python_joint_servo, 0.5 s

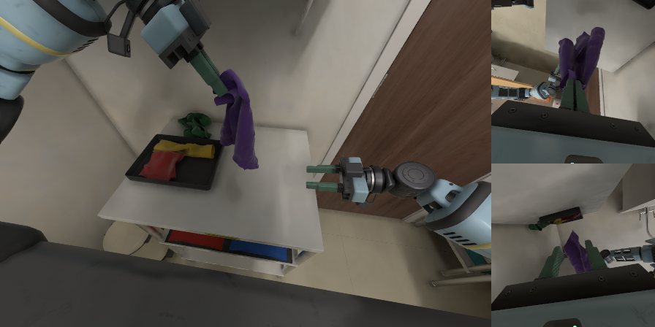R joints 73 60 -63 109 137 -40 -76, 468 -130 144, 11 96 -28, -99 11 -1, 45. L joints 121 39 -63 101 112 -88 -14, 473 102 377, 7 -53 -84, 99 13 0, 2. Torso joints 431. Base. Head 8 50. Camera 177 11 517, 64 9 -76, 15 -99 0
right.servo_j([1.268, 1.041, -1.105, 1.900, 2.387, -0.698, -1.321])
right.gripper.move(0.045)
left.servo_j([2.119, 0.688, -1.100, 1.761, 1.951, -1.542, -0.249])
left.gripper.move(0.002)
torso.move(0.431)
base.move(0.000, 0.000, 0.000)
head.move(0.146, 0.867)

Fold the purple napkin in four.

right.servo_j([1.219, 1.054, -1.130, 2.038, 2.314, -0.425, -1.242])
left.servo_j([2.170, 0.671, -1.128, 1.842, 1.867, -1.491, 0.034])
left.gripper.move(0.000)
